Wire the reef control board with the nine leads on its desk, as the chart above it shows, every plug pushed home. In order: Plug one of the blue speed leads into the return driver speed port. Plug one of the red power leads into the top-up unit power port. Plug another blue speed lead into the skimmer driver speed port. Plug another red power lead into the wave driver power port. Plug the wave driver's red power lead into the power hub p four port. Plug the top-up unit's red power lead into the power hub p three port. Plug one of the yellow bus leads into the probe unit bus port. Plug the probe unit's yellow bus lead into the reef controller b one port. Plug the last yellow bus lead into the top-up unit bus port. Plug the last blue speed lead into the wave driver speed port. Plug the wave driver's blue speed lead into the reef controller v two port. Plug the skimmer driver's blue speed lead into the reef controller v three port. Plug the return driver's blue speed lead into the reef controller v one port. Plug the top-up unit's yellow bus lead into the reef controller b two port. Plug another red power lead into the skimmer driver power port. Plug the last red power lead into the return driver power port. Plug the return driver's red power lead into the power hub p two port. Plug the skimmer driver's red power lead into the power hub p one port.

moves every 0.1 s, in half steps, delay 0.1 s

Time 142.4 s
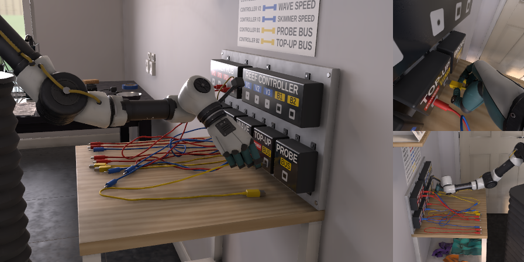C515 R535581472546587516535499406004t519533606i518559608m507545563r490543555l478542551e428540462

R487500492t500510495i502488493m500501499
Rt500508496i502490494
hold
hold
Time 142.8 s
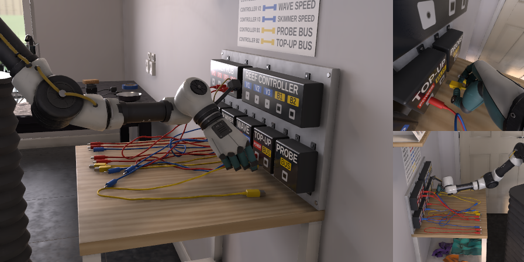C515 R534582471546588516535499406005t519533607i518559608m507545562r490543555l478542550e426541459

hold
R504490502499506498500
R511484505496510498500
R513484508
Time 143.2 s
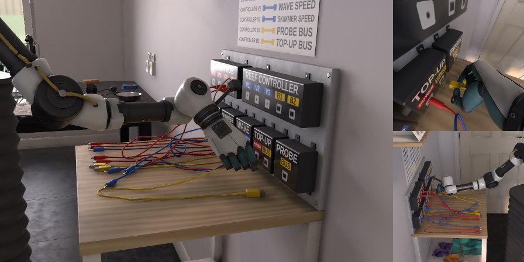C515 R534582471546587515534498406005t519533607i519559608m507546562r490543555l478542550e426541460

R510490507
R506492505
R504490505t501509496i502489494m500499501l500500501
R505492506t501511494i502487492
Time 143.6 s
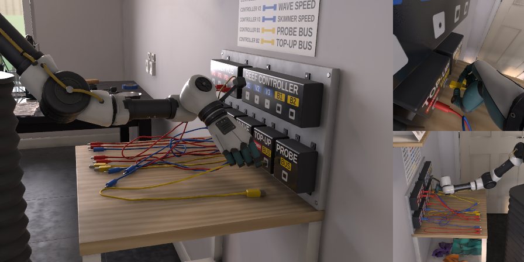C515 R536580472547588512530497405005t519533607i519559608m507546562r490543555l478542550e429539464

R506498508t501513493i502486491
R506498508t501516491i503483490
Rt502518490i504481489
Rt502520488i503480487
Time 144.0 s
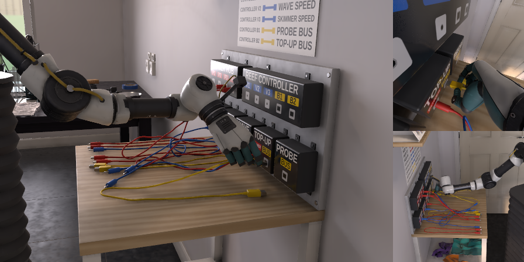C515 R536580472547588512530496405004t518533606i519559608m507545563r490543555l478542551e429539465

hold
hold
R496498501
R487498499
